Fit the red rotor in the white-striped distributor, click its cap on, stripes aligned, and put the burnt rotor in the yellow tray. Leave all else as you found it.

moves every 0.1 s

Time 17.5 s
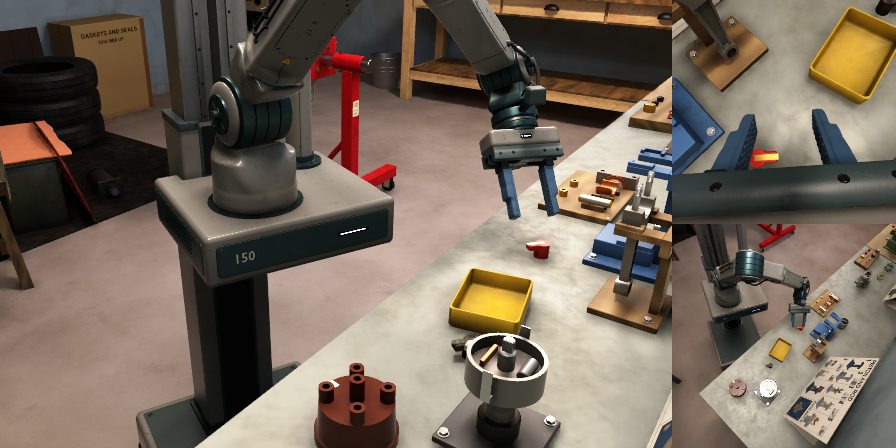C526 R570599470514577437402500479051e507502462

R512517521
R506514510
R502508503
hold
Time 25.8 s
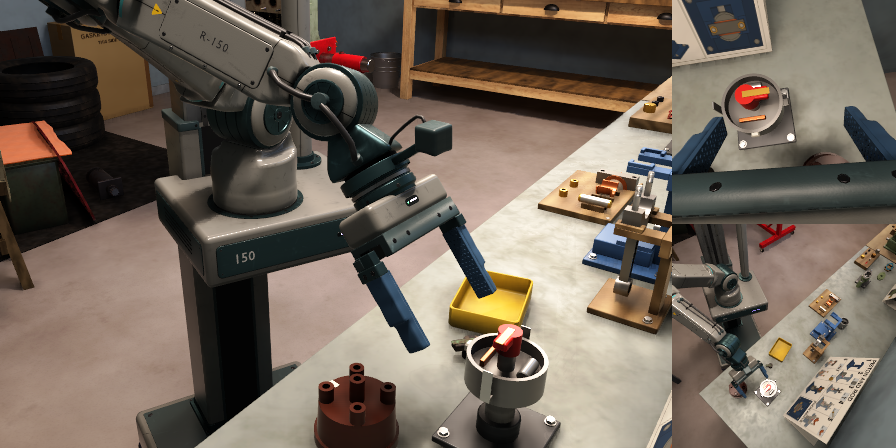C526 R520584375548577458434500425110e421512444

R452520502500508499500e476496520
R460522502500506500500e482497516
R470521501500505500500e489498510
R482518500
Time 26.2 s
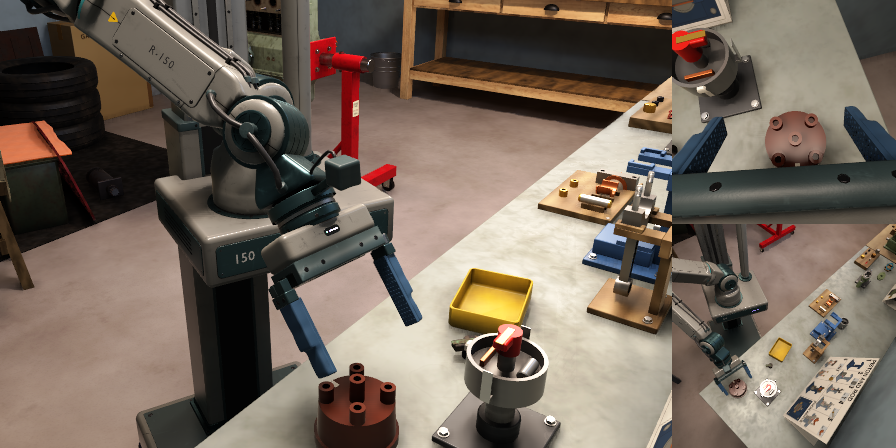C526 R502593376544576453427500432110e413511451

R492513500500501500500
hold
R500502500
R500500500
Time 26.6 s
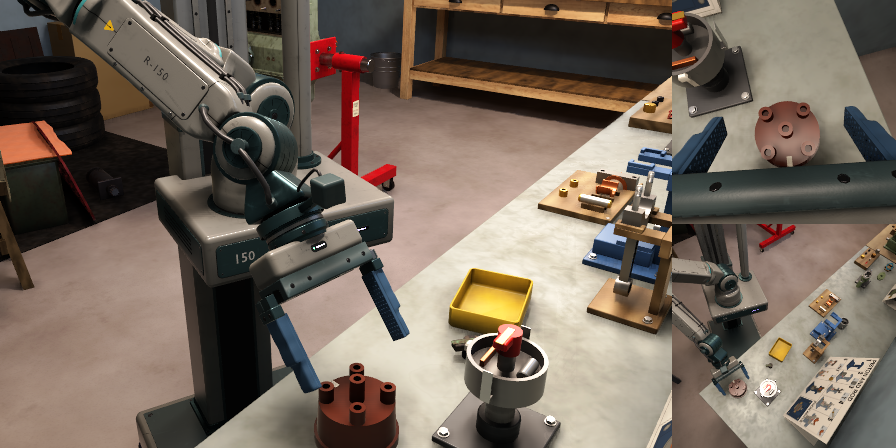C526 R500596376544576453426500432110e413511450

hold
R500503500
R501511499
R502520498500501500500
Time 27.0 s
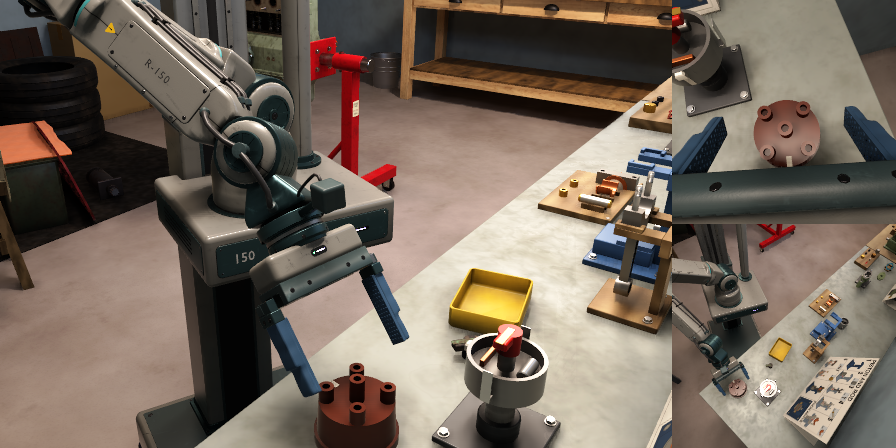C526 R501598376544576453426500432110e413512449

R502528498e502514485
R502529498
R502523498
R501515499499500500500
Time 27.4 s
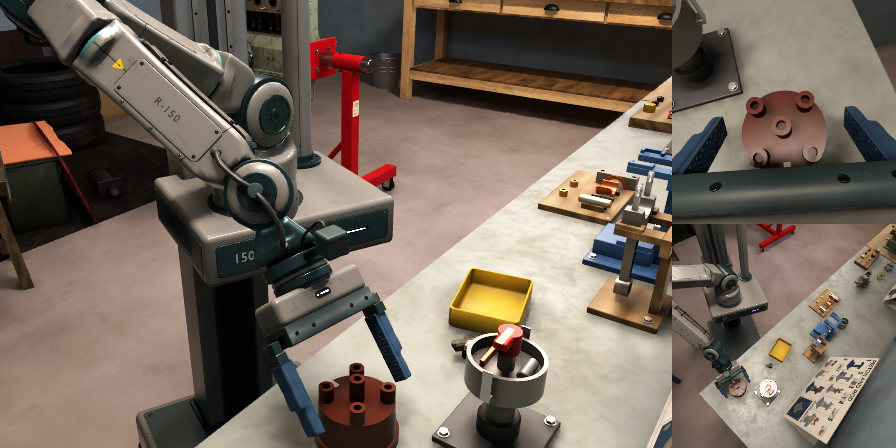C526 R501610374544576452426500433110e414519443

R501510500
R500507500
R500504500
R500502500
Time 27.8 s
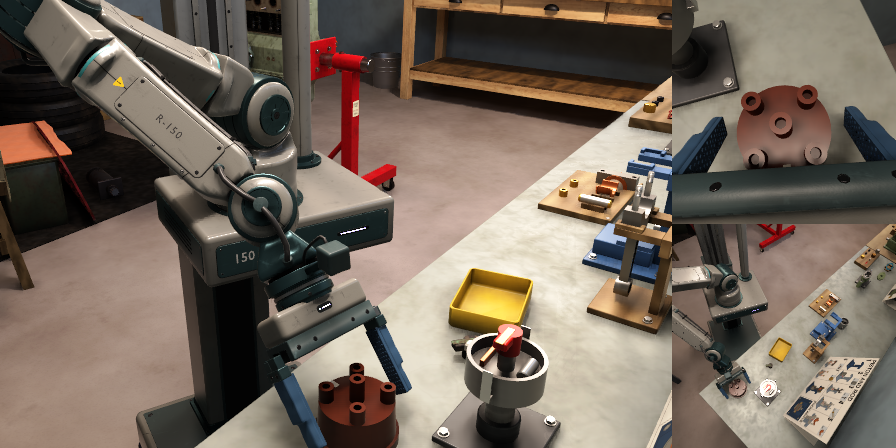C526 R502613374544576452426500433110e412522441

hold
hold
R500500500500500500460
R500500500500500500460
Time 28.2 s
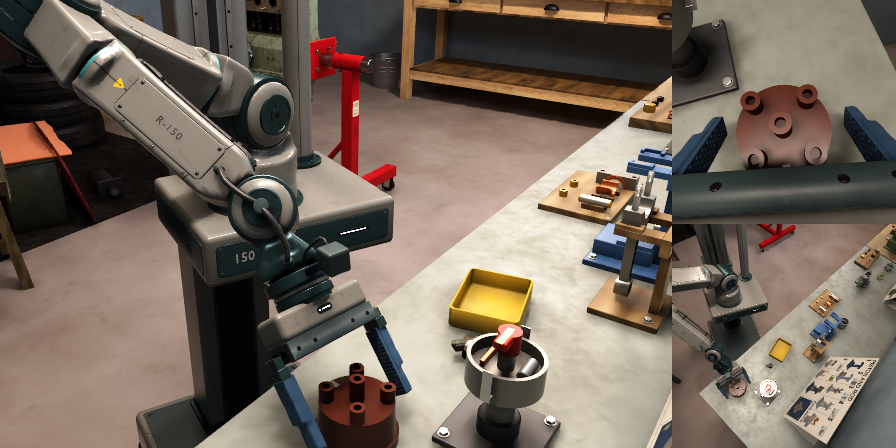C526 R502613374544576452426500433102e412523441

R500500500500500500460
R500500500500500500490
R500500500500500500490
R500500500500500500490
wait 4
R500489500
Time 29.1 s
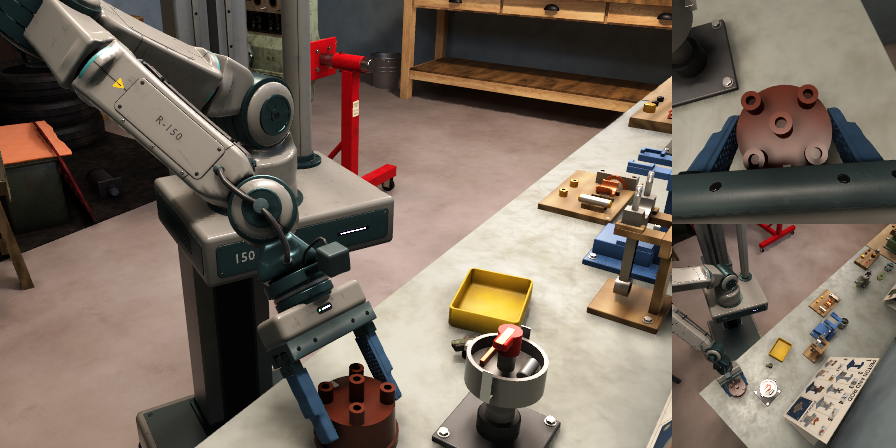C526 R501613374544576452426500433079e412523441

R501477500e509476512
R504462500500498500500e513467518
R508453500500497500500e509471520
R515450500500496500500e502483514
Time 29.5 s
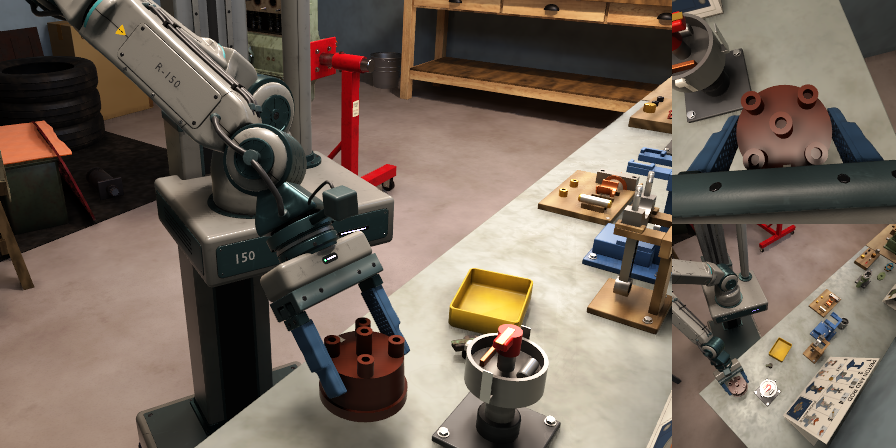C526 R504596374545576453428500431079e416511448

R522453501500495500500e499496505
R531458500500495500500
R538463501500495500500
R545471501500495500500
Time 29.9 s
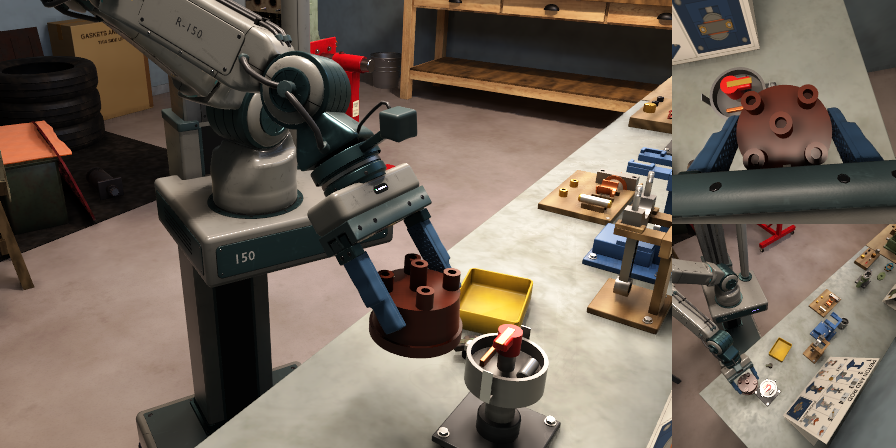C526 R516580375548576456432500426079e419509448

R548480501500495500500
R548491501500496499500
R543502501500497499500
R528513500500498500500
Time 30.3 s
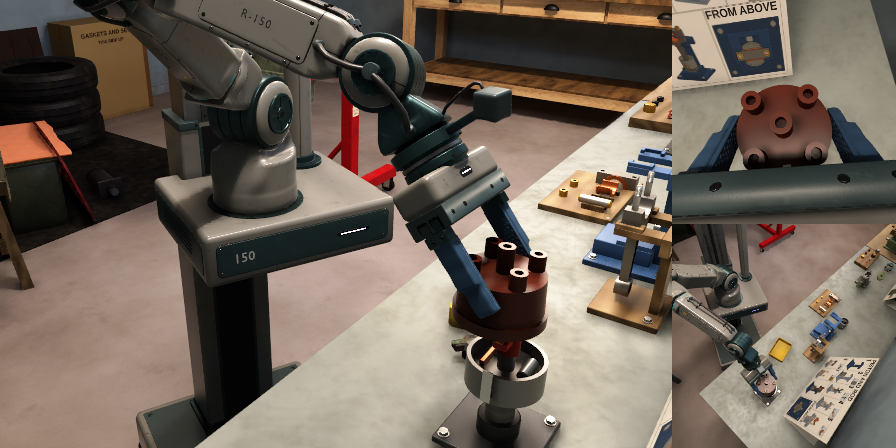C526 R537577376551576460437500422079e432510440

R513519500
R502517500
R499513501e500504497
R499507501
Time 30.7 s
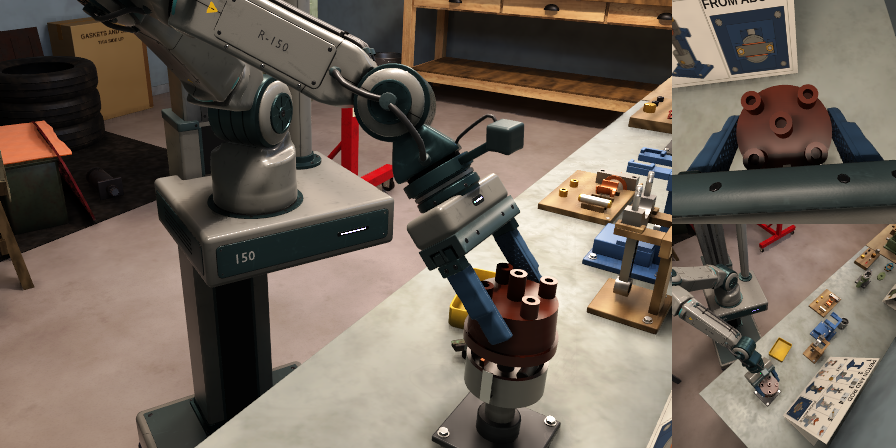C526 R539583375551576460438500422079e435512438

hold
hold
hold
R500501500
R500502500
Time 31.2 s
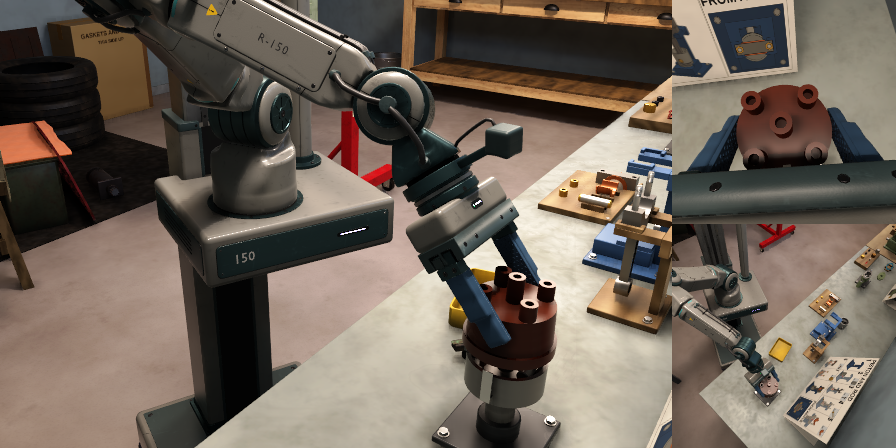C526 R539584375551576460438500422079e435512438

R500504500
R500505500
R500506501
R500505501
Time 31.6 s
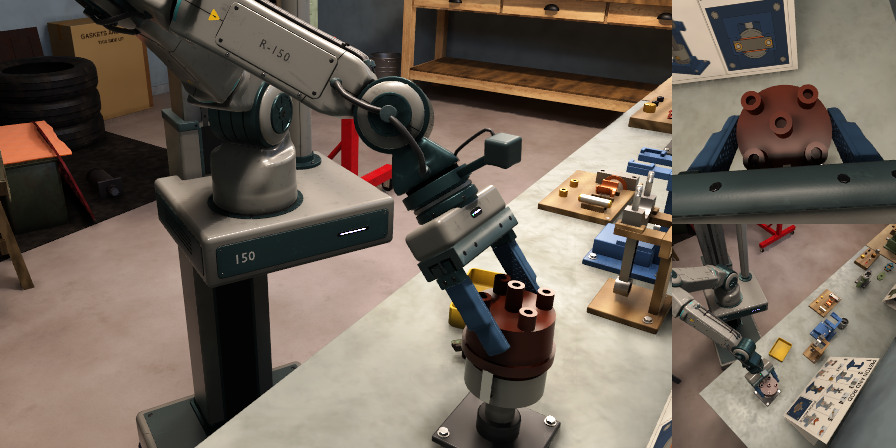C526 R539586376551576460438500422079e436512437

R500505500
R500505500
R500506500
R500505500
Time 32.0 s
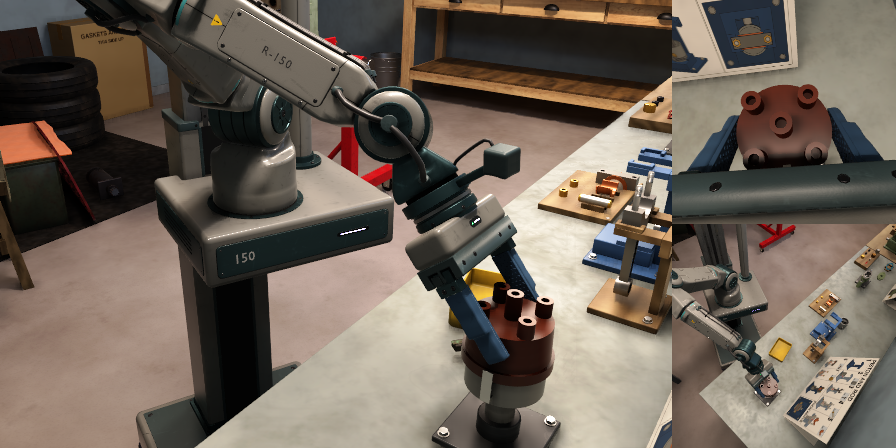C526 R539589375551576460438500422079e436513437

R500506500500499500500
R499506501
R499507500
hold
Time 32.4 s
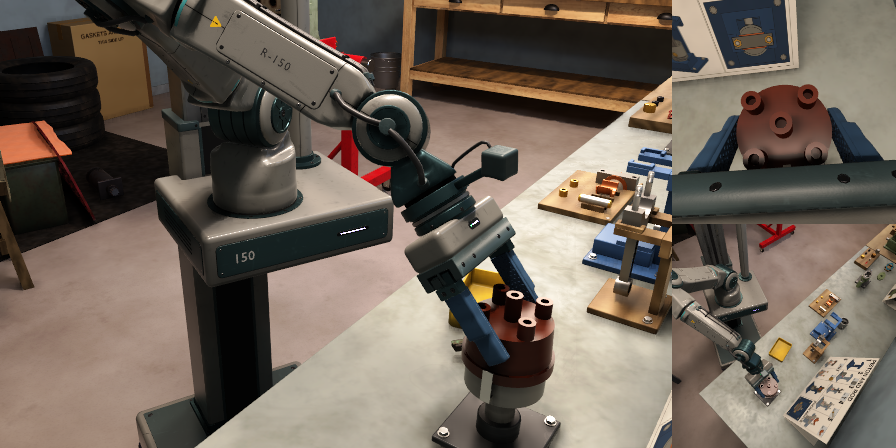C526 R539589375552575460438500421079e436513436

hold
R500500500500500500500
hold
hold
hold
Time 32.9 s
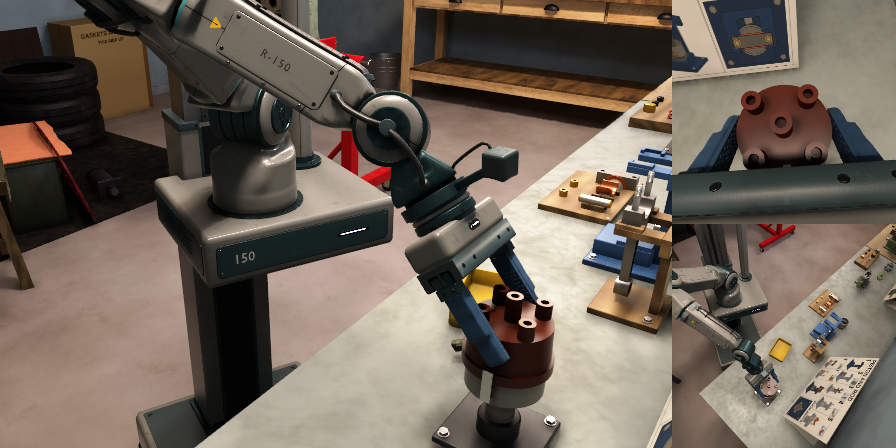C526 R539589375552576460438500421079e436513436

hold
hold
hold
R501499499
hold
hold
R500500500
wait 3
R500500500500500500531
hold
hold
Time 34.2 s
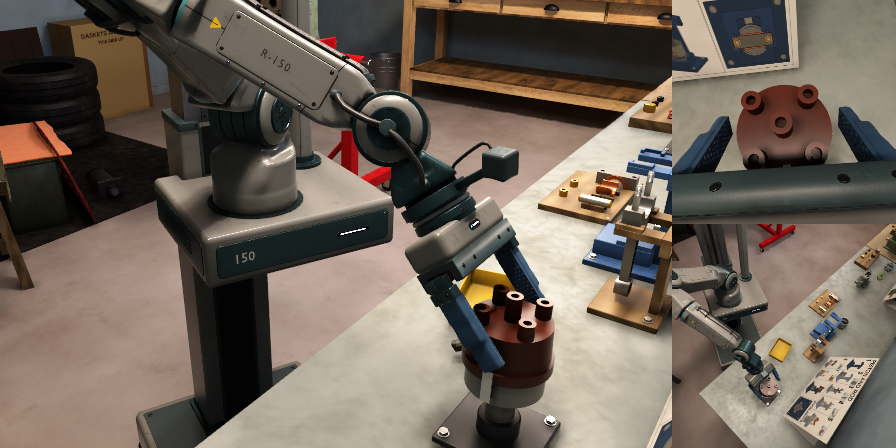C526 R539589375552576460439500421099e436513436

hold
R499496501
R497484502
R495472504
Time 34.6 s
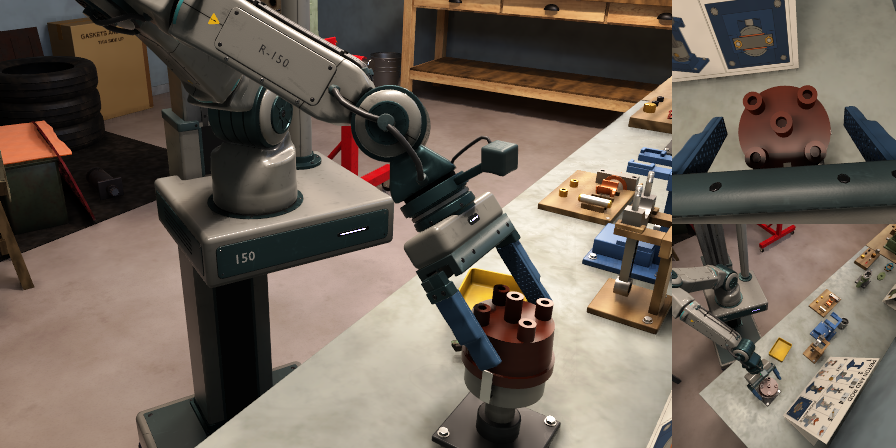C526 R538586376552576460439500421110e435512438

R493462506
R493463512500503500500
R496475524500507500500
R501493536501512501500e518460536
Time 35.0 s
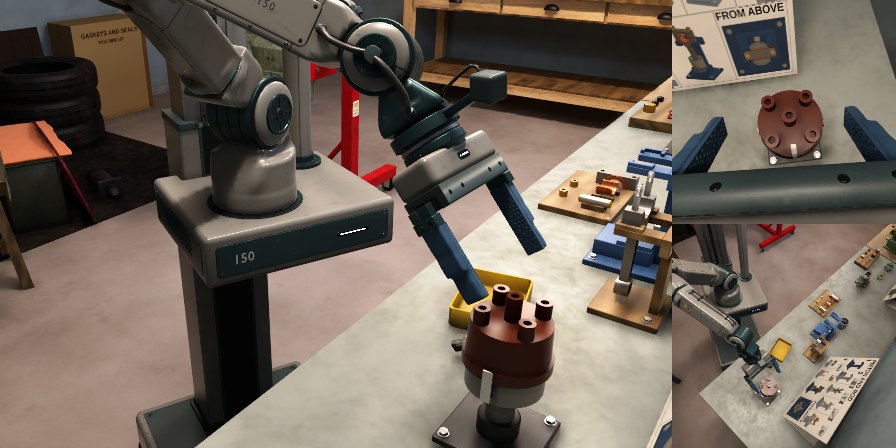C526 R536573382550575457435500424110e433503447

R502509542501516501500
R501520541502519501500
R499526538502520502500e547470535
R498531532502520501460e539487516
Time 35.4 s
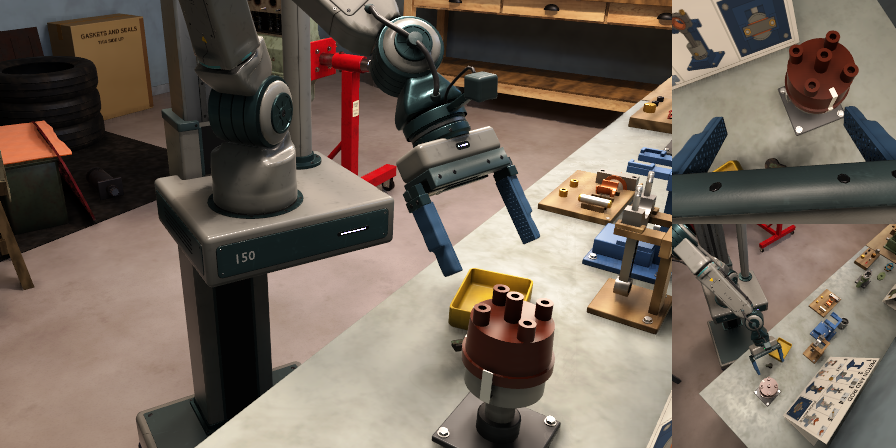C526 R536579399536577448418500443110e450487464

R498536526501520501460e530501494
R498540521501520501463
R499543515502518501500
R499539509501514501500
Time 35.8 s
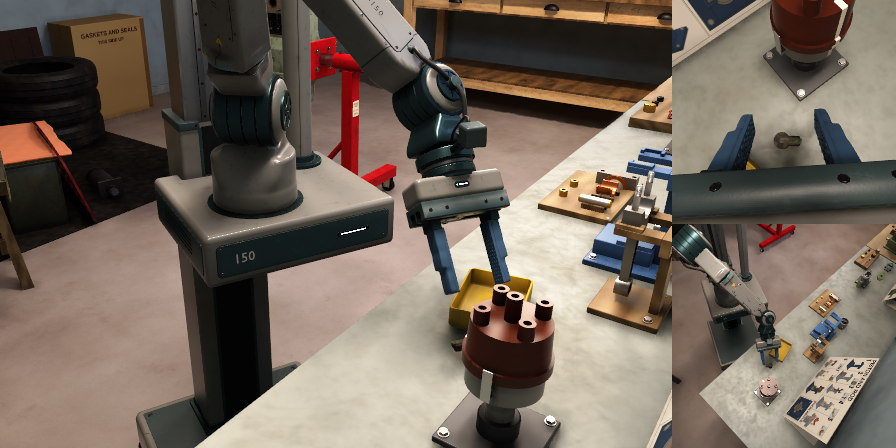C526 R536596408520578441405500468055e462490457

R498529505501508501500
R499517502500504500500
R499507501500502500500
hold
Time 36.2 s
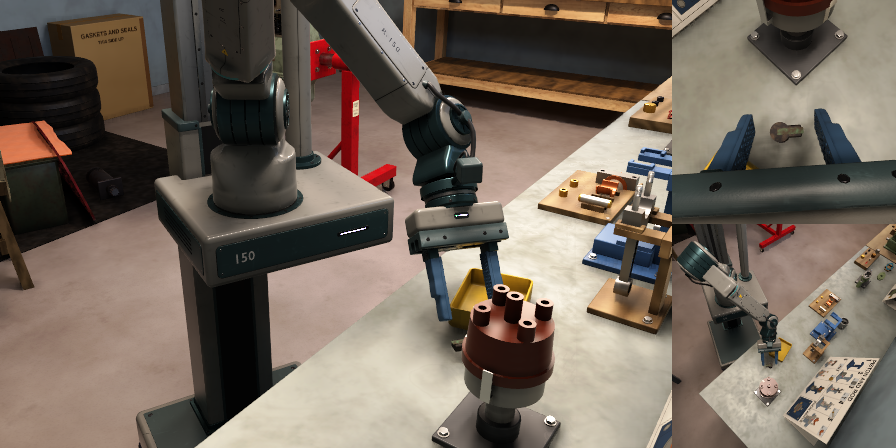C526 R535605409515579440403500476055e466495450

R500500500
hold
R500504499
R500512499e500511488
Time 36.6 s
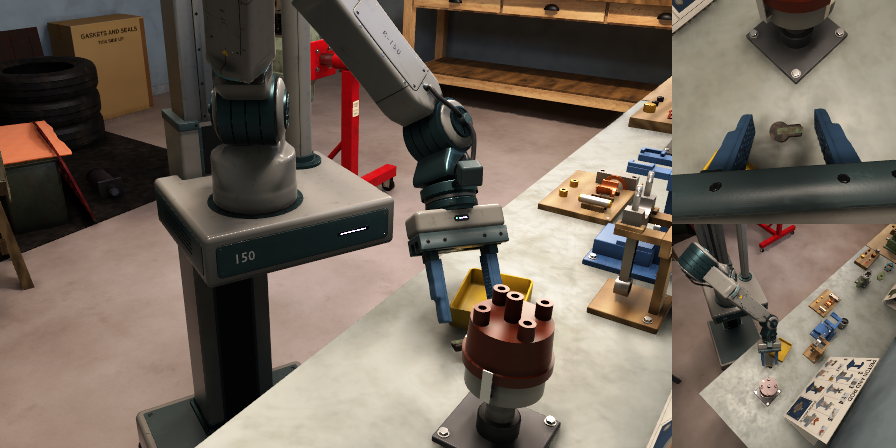C526 R535606409514579440403500476055e467496450

R500519499
R500521499501501500500
R500517500
R500512500
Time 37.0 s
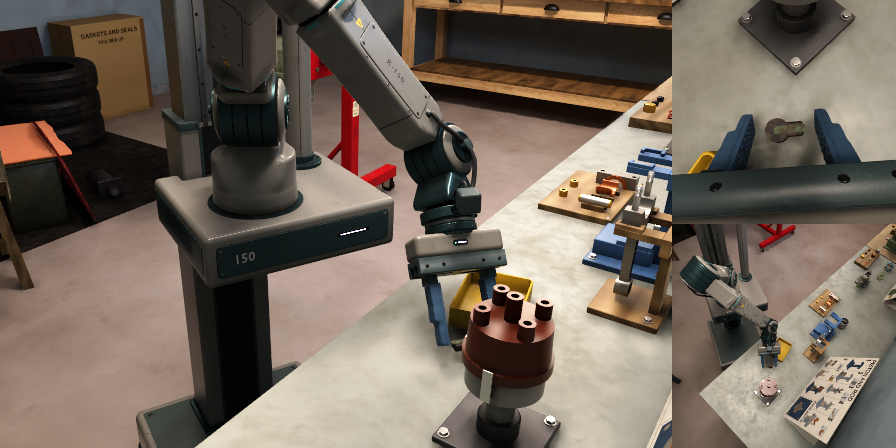C526 R535614409514579440403500477055e468502443

R500508501
R500505500
R499503500
hold
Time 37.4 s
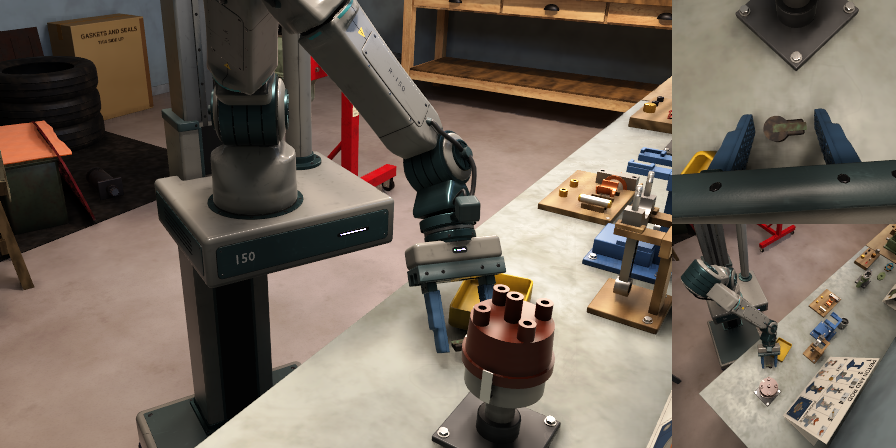C526 R535616409514579440403500477055e469504441

hold
R500500500500500500460
R500500500500500500460
R500500500500500500460
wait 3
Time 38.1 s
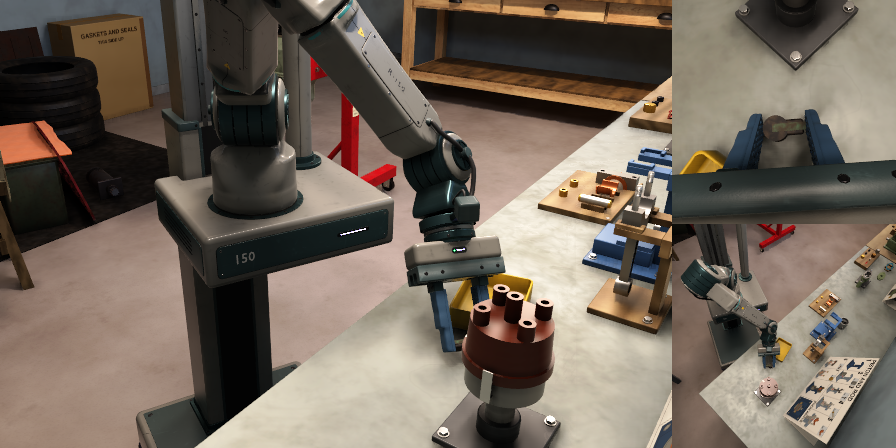C526 R535616409514579440403500477038e469504441

R500500500500500500472
hold
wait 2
R501490500500499500500
R502480503500497500500
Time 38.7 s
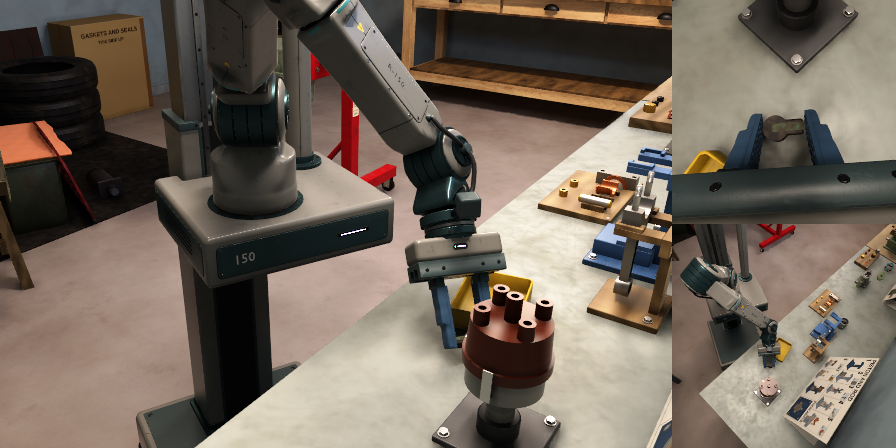C526 R536613409514579441403500476037e469503442

R505475512500492499500
R510477521500486499500e490480521
R513483526500483500500e491484518
R514488528500481500500e494488515
